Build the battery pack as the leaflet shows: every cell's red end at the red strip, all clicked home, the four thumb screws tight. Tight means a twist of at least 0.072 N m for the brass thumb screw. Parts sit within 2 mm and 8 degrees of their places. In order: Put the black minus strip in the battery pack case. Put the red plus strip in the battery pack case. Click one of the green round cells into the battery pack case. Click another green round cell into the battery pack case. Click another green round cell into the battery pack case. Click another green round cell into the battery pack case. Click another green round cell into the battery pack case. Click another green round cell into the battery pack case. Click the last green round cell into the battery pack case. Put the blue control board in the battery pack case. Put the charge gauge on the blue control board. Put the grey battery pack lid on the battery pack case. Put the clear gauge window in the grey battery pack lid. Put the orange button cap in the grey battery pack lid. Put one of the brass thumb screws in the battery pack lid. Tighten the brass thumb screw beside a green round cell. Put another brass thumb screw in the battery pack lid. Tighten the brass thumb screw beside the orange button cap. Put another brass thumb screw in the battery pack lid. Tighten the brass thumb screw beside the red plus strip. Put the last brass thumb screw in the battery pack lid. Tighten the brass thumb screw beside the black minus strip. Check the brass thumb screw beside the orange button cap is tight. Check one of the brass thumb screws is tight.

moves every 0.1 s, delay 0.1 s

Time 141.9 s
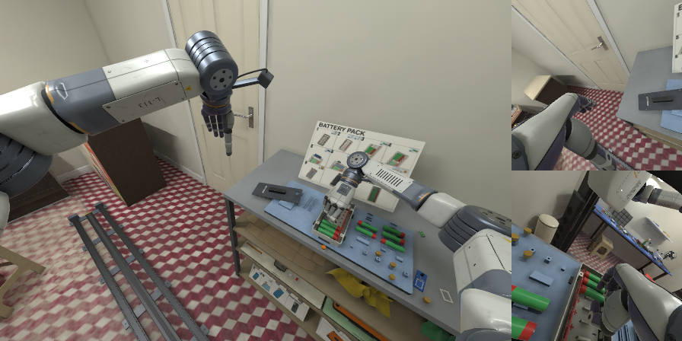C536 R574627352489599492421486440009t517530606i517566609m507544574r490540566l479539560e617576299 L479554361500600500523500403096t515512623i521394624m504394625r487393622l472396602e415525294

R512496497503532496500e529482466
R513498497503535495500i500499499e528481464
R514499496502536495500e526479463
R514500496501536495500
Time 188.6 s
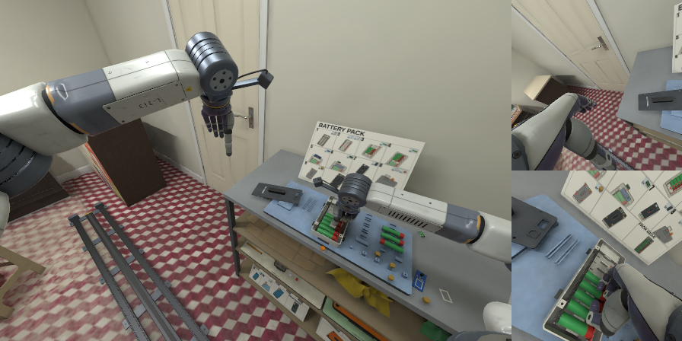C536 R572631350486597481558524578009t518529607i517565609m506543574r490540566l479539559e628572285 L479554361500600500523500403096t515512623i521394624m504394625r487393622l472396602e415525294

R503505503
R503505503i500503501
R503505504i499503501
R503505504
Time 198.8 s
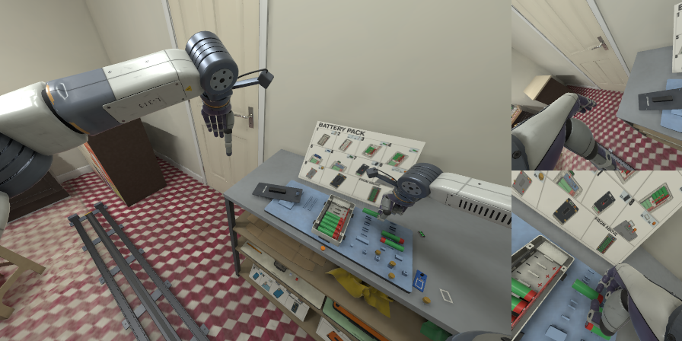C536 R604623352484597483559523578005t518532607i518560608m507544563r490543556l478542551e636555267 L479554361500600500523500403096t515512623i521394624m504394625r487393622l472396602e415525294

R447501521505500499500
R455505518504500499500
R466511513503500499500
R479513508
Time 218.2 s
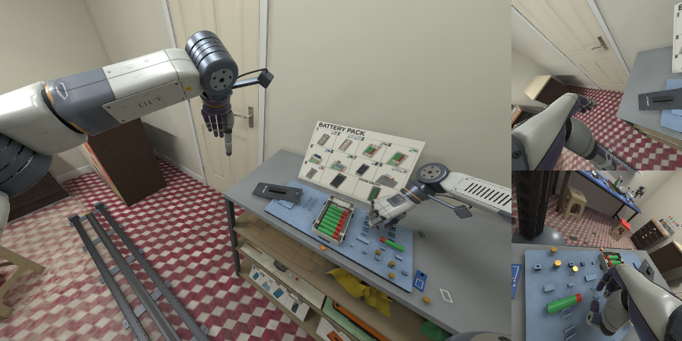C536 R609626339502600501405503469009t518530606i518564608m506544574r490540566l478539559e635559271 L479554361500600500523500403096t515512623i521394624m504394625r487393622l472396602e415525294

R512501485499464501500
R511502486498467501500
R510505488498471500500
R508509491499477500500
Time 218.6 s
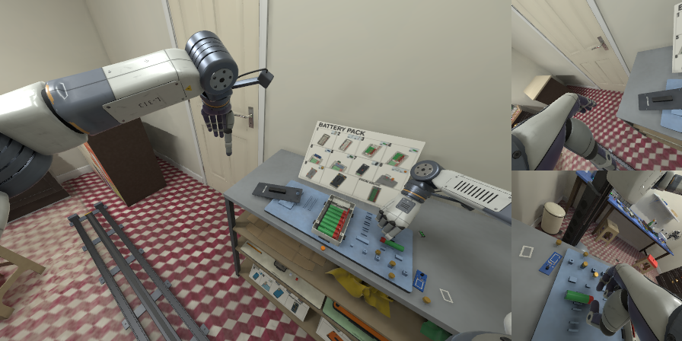C536 R612626334500600501425500434009t518530606i518564608m506544574r490540566l478539559e633563275 L479554361500600500523500403096t515512623i521394624m504394625r487393622l472396602e415525294

R505512494499484500500
R503513497499491500500e498502505
R501510499
R501506500
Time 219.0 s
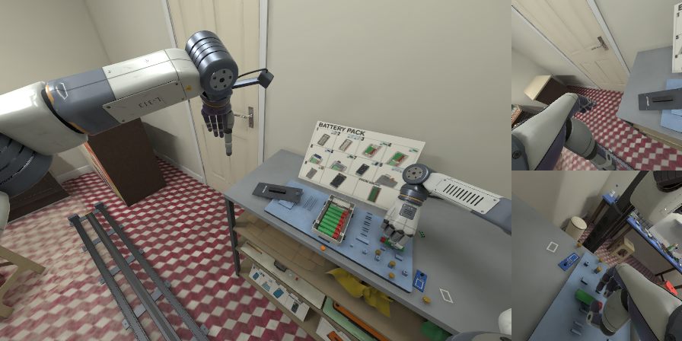C536 R614631331499600500439499420009t518530606i518564608m506544574r490540566l478539559e633564277 L479554361500600500523500403096t515512623i521394624m504394625r487393622l472396602e415525294

hold
hold
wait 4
R499501500
R499503501
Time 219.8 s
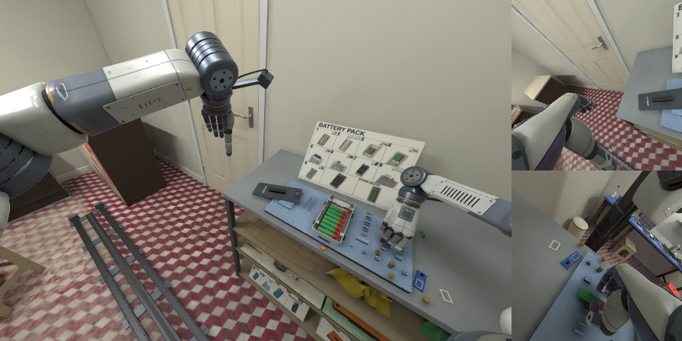C536 R614632331500600500439500420009t518530606i518564608m506544574r490540566l478539559e633565277 L479554361500600500523500403096t515512623i521394624m504394625r487393622l472396602e415525294

R499507502
R499510502
R499511501501500500500
R499509500
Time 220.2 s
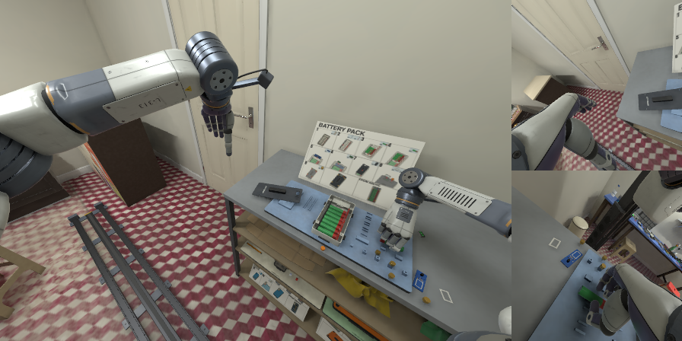C536 R614635332500600500439500420009t518530606i518564608m506544574r490540566l478539559e632566278 L479554361500600500523500403096t515512623i521394624m504394625r487393622l472396602e415525294

R500505500
R500503500
hold
hold
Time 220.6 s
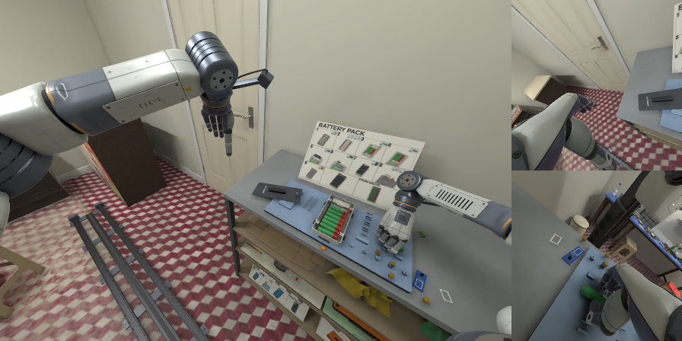C536 R614637332500600501439500421009t518530606i518564608m506544574r490540566l478539559e632566278 L479554361500600500523500403096t515512623i521394624m504394625r487393622l472396602e415525294

hold
hold
Rt500505500i500494499
hold
Rt500503500i500499499
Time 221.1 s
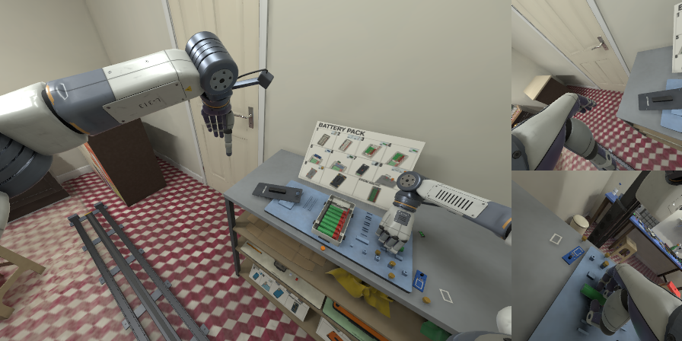C536 R614637332500600501439500420006t518532607i518563609m506544574r490540566l478539559e632566278 L479554361500600500523500403096t515512623i521394624m504394625r487393622l472396602e415525294

Rt500500499i501497498
Rt500503498i501494497m500500497r500500497l501500498
Rt500505497i501492496
Rm500500497r500500497l501500497
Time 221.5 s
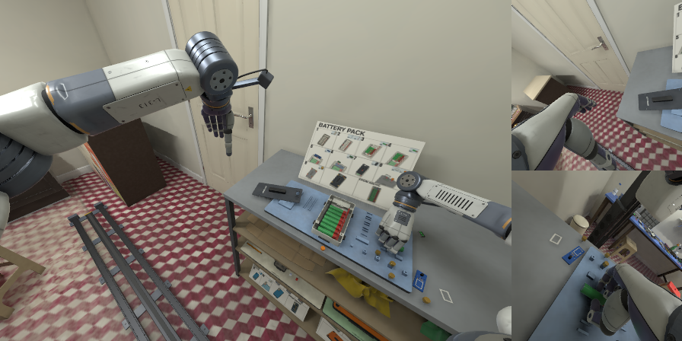C536 R614637332500600501439500420006t517532606i518563608m506544571r490540563l479539558e632566278 L479554361500600500523500403096t515512623i521394624m504394625r487393622l472396602e415525294

Rt501506497i502492496m500500497r500500497
Rt501506498m500500497r500500497l501500498
Rm500500497r500500497l500500498
Rm501500497r500500497l500500498
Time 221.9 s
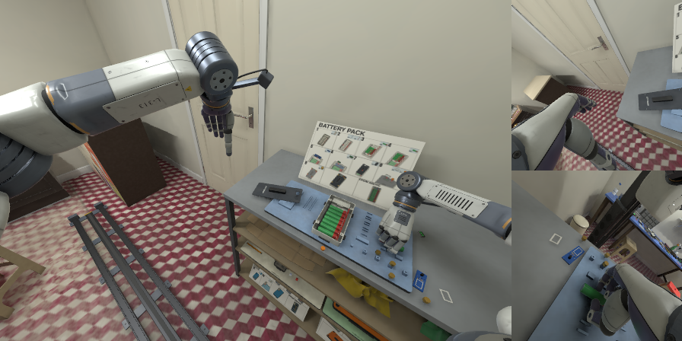C536 R614637332500600501439500420006t518532606i519563608m506544568r490540561l479539555e632566278 L479554361500600500523500403096t515512623i521394624m504394625r487393622l472396602e415525294

Rm501500497l500500498
Rm500500497r500501497l500501498
Rm500500497l500501498
Rm500501498
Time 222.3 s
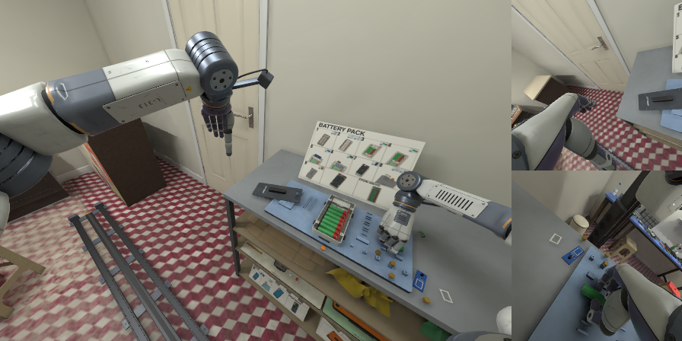C536 R614637332500600501439500421006t518532606i519563608m506544564r490541557l479540552e632566278 L479554361500600500523500403096t515512623i521394624m504394625r487393622l472396602e415525294

Rr500501499l500501499
Rm500501499l500501499
Rr499502499l500501499
Ri501492496
hold
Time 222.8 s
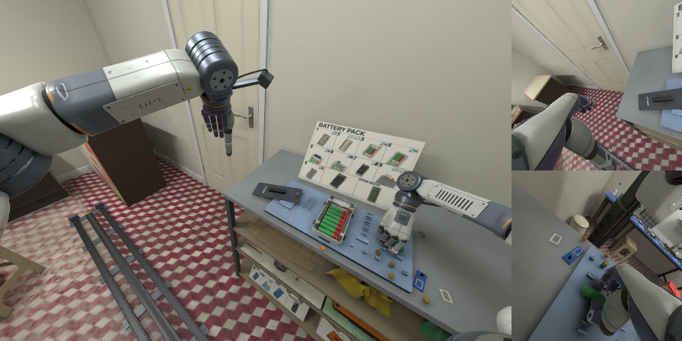C536 R614637332500600501439500421006t518532606i519563608m507545563r490543556l478542551e632566278 L479554361500600500523500403096t515512623i521394624m504394625r487393622l472396602e415525294

hold
hold
hold
hold
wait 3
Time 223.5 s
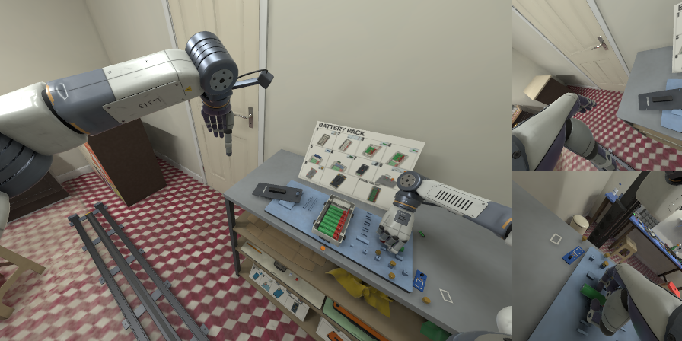C536 R614637332500600501439500420006t518532606i518563608m507545562r490543556l478542551e632566278 L479554361500600500523500403096t515512623i521394624m504394625r487393622l472396602e415525294

hold
hold
hold
hold
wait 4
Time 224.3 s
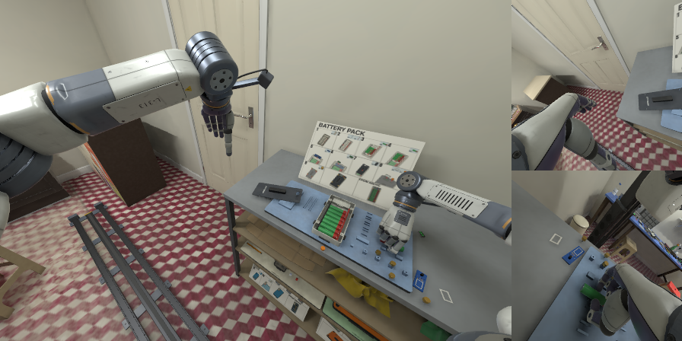C536 R614637332500600501439500420006t518532606i518563608m507545562r490543556l478542551e632566278 L479554361500600500523500403096t515512623i521394624m504394625r487393622l472396602e415525294

hold
hold
hold
hold
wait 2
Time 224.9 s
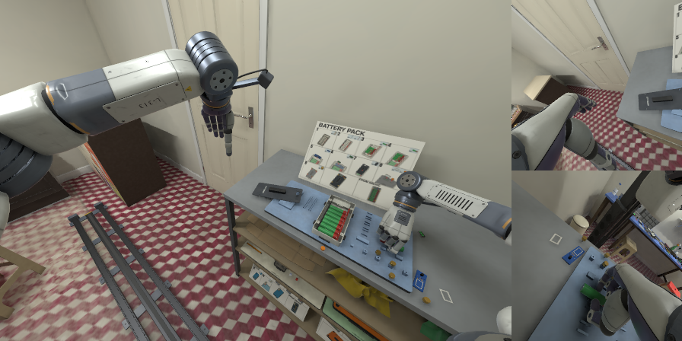C536 R614637332500600501439500420006t518532606i518563608m507545562r490543556l478542551e632566278 L479554361500600500523500403096t515512623i521394624m504394625r487393622l472396602e415525294

hold
hold
hold
hold
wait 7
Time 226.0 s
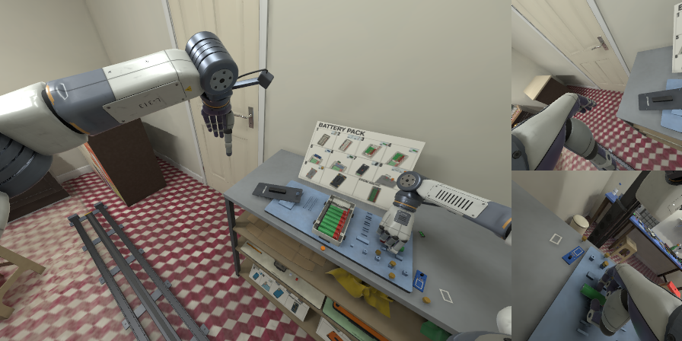C536 R614637332500600501439500420006t518532606i518563608m507545562r490543556l478542551e632566278 L479554361500600500523500403096t515512623i521394624m504394625r487393622l472396602e415525294

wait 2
R500498500t501506498
R500496500
R500492500t501507497
R500487500
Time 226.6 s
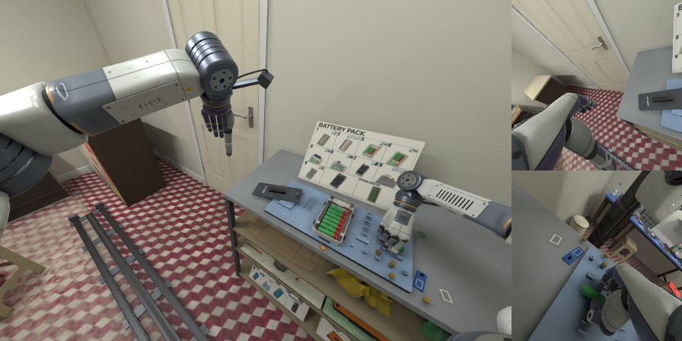C536 R614636332500600501439500420005t518532606i519561607m507545562r490543556l478542551e632566277 L479554361500600500523500403096t515512623i521394624m504394625r487393622l472396602e415525294

R500480501
R499476501500502500500
R498479503500507500500
R496485505500513499500
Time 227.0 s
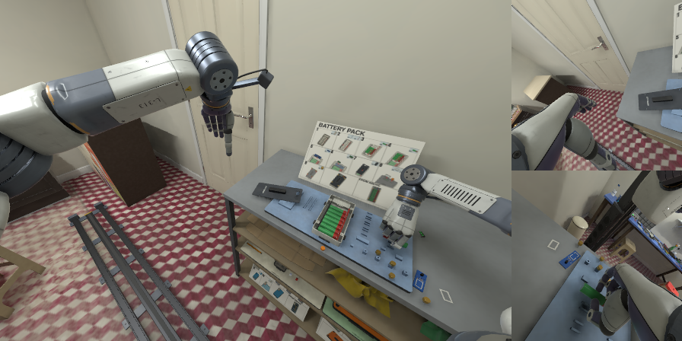C536 R614628332500600501438500422005t519532606i519561607m507545562r490543556l478542551e633563276 L479554361500600500523500403096t515512623i521394624m504394625r487393622l472396602e415525294

R494492509500521499500
R492496512500526499500
R490499514501531499500
R489500515501534499500
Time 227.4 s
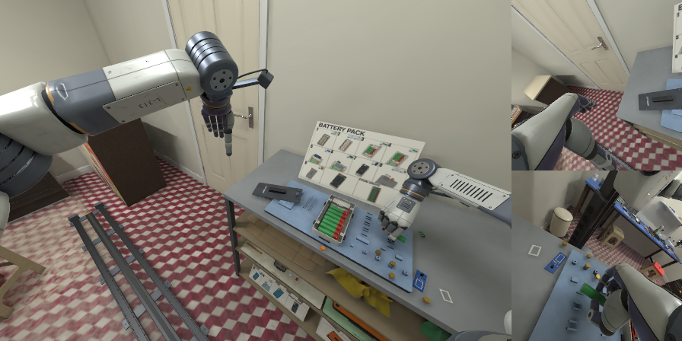C536 R611625336501600501418501442005t519532606i519561607m507545562r490543556l478542551e634562275 L479554361500600500523500403096t515512623i521394624m504394625r487393622l472396602e415525294

R489500515501536499500
R489500515501537499500
R489500516501537498500
R489500516501537498500
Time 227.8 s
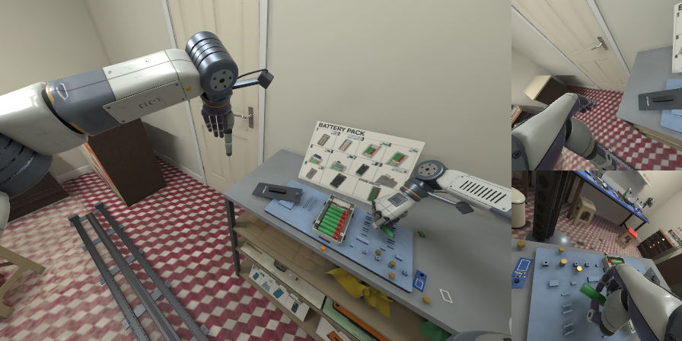C536 R607625342504600500401504487005t519532606i519561607m507545562r490543556l478542551e635558270 L479554361500600500523500403096t515512623i521394624m504394625r487393622l472396602e415525294

R489500516501536499500
R489500516500536499500
R489500516500536499500
R489500516500536498500
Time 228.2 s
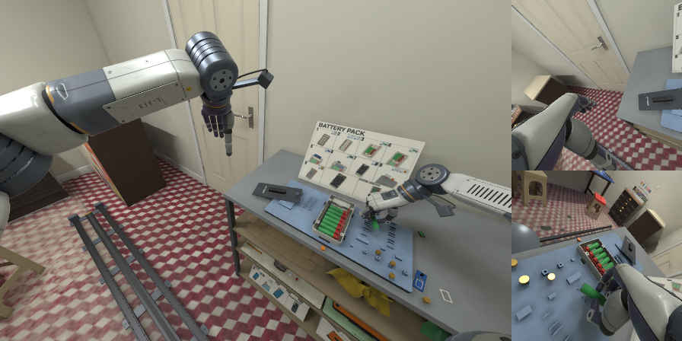C536 R603625348505600497407506535005t519532606i519561607m507545562r490543556l478542551e636554267 L479554361500600500523500403096t515512623i521394624m504394625r487393622l472396602e415525294

R489500516500536498500
R489500516500537498500
R489499516500537499500
R489499516499537499500
